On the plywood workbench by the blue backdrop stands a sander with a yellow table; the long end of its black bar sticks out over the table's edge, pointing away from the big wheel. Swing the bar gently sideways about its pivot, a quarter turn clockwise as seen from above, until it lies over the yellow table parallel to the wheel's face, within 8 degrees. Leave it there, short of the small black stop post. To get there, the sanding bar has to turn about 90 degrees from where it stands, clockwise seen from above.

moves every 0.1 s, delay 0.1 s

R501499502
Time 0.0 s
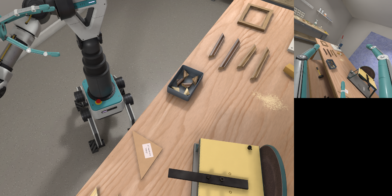C553 R421632421597510523523491403175t500404700i583548700m417548700e335710421

B504500505
B516500519
B531501537
B544502552
B552503562
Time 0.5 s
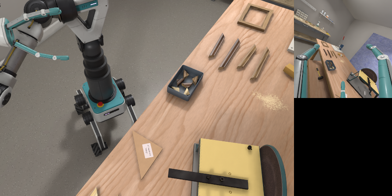C553 R432632414595509529530491405175t500404700i583548700m417548700e343710412

B555503566
B552502562
B544501552
B531501537
B515501518
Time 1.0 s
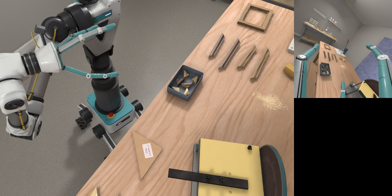C553 R470632398587510549549491413175t500404700i583548700m417548700e384710376

hold
hold
hold
hold
hold
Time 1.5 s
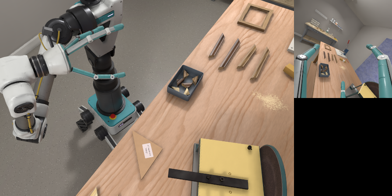C553 R473632397586510550551491414175t500404700i583548700m417548700e390710372

hold
Rt500507503i497499502m503498502
Rt500546514i485493507m514492507
Rt500593512i455478514m543474514
Rt500627491i427464512m569459512
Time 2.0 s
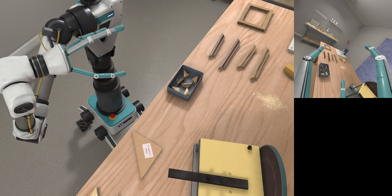C553 R473632397586509550551491414148t500433710i574544704m425543704e390710372

Rt500626459i429465504m568460505
Rt500577464i457479499m542476499
Rt500530481i485492498m515491498
Rt500505496i501500500m499501500
Rt500481513i497496493m501501493
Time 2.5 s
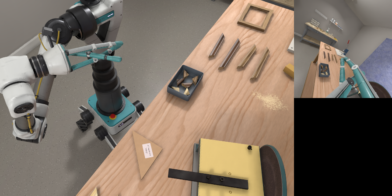C553 R473632397586509550551491414045t500574677i502509713m495500713e390710372

Rt500459520i504497469m501501472
Rt500442520i509498445m493507444
Rt500448511i513501443m492509444
Rt500470503i511502464m488511468
Rt500480505m498506487
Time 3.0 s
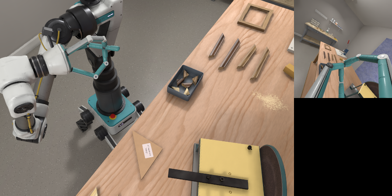C553 R473632397586509550551491414011t500513698i511505655m491503655e390710372

Rt500493500i502501496m496503495
Rt500495500
R502499498499501501500
R506500489496502503500
R513500477492504506500
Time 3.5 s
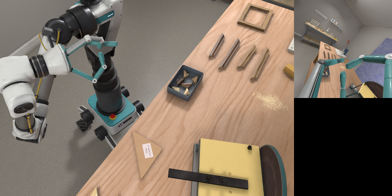C553 R473632397586510549550491414008t500500700i513508646m487508646e390710372

R520502464487507510500
R525503454484509513500
R527505449483510514500
R527507448483509515500
R528509448482509515500
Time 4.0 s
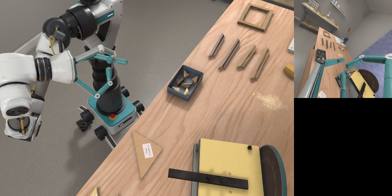C553 R482635379587532537544481412008t500500700i513508646m486508646e390696367

R528510449482509516500
R529511449482509516500
R529512450482509516500
R529514450482508516500
R529516451482508516500
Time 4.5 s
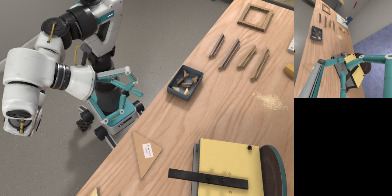C553 R494642355580558516540469414008t500500700i513508646m486508646e397679364

R529517451482507517500e518465499
R529519451482507517500e520467500
R529521452483507518500e521470502
R529523452483507518500e527476503
R529525453483506518500
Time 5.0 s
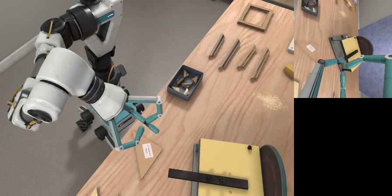C553 R505652333564577494542459419008t500500700i513508646m486508646e407665364

R529527454483506518500
R529530456484505519500
R527532460485505518500
R524531466486504517500
R519528473488504514500
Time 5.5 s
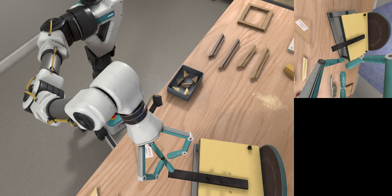C553 R515665312540587472548454425008t500500700i513508646m486508646e421656366

R514522481491503511500
R509516488494502507500
hold
hold
hold
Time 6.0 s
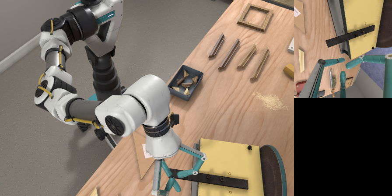C553 R518673304528588462552453429008t500500700i513508646m486508646e430654368

hold
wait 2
R501498504
R502498504
hold
R501498503
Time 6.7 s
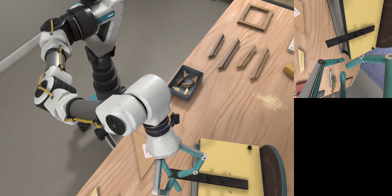C553 R519673304528588462552453429008t500500700i513508646m486508646e430654368

hold
hold
R498505504
R497513506500501501500
R496521510
R496523514500500501500
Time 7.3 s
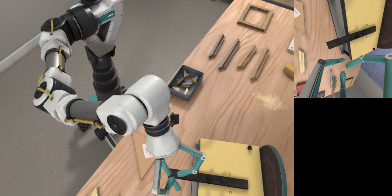C553 R518676305527588462552453428008t500500700i513508646m486508646e429655367

R498518519500499501500
R499512522501498501500
R501505522501498501500
R502502521501498500500
R503499521501497500500
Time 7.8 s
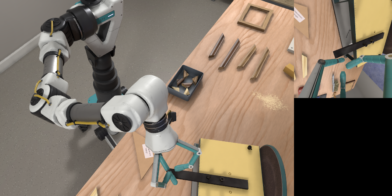C553 R518682312527589462553454429008t500500700i513508646m486508646e425661366

R503499521
R504498524501497501500
R505499527501497501500
R508498531501496501500
R511499533501495501500e503498501
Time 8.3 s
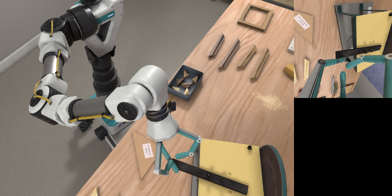C553 R519682322528589464556455431008t500500700i513508646m486508646e424662365

R516499533501494501500e506496502
R519499533501494501500
R522499531501494500500
R525499529501494500500
R527498526500494500500
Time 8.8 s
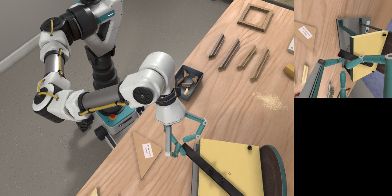C553 R526683335530590468562456435008t500500700i513508646m486508646e427661366

R529498524500494500500
R531498521499494500500
R532499518499494499500
R532499514499495499500
R530500510499496499500
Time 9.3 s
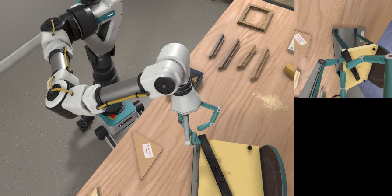C553 R539682344533590470567456441008t500500700i513508646m486508646e436659369

R526499507499496499500
R522499505
R517498503500498499500
R514499503500498499500
R508499502
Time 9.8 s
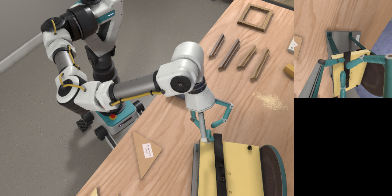C553 R549683346535589471570455444008t500500700i513508646m486508646e444658372

R504499502
hold
hold
R492493503500501500500
R484486504
R475473506500502500500
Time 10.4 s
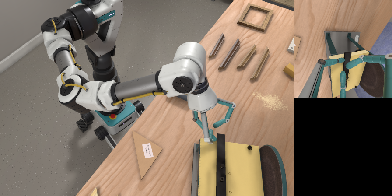C553 R550682346535589471570455445008t500500700i513508646m486508646e445658373

R471462507500502501500
R469455507501503501500e485472500
R468453508501503502500e483466502
R466455507502504502500
R465459507e474464503
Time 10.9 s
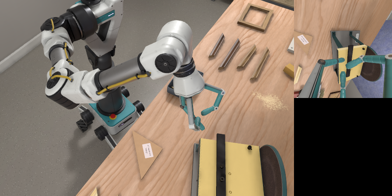C553 R537666348533590471568456442008t500500700i513508646m486508646e438650372

R470467507501503501500e475470503
R474475506501503501500e476475503
R484486505e487487502
hold
hold
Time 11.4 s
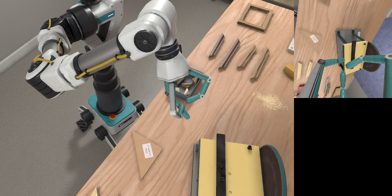C553 R526655350531591471566457438008t500500700i513508646m486508646e429638373

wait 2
R500499502
Rt500495502i502501505m498501505
Rt500472507i513508528m487508528
Rt500438507i539523548m461522548
Rt500431502i556532544m444532545
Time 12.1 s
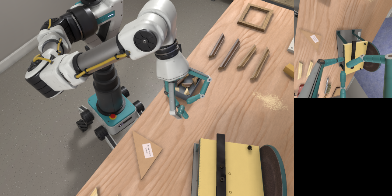C553 R526655350531591471566458438019t500491703i517510656m483510656e429637373

Rt500435493i548527524m453527524
Rt500463492i525514506
Ri513508500m487508500
hold
Rm495503499
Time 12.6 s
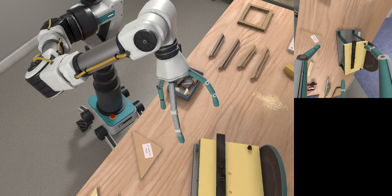C553 R526655350531591471566458438172t500405700i579545700m421545700e429637373

hold
hold
hold
hold
hold
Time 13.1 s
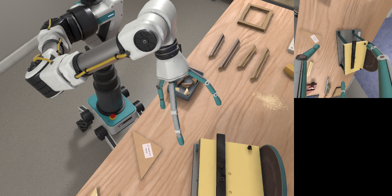C553 R526655350531591471566458438175t500404700i583548700m417548700e429637373

hold
hold
hold
hold
hold
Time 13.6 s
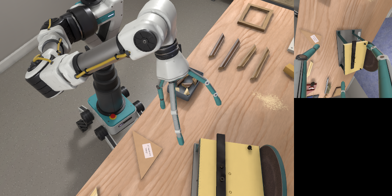C553 R526655350531591471566458438175t500404700i583548700m417548699e429637373

done
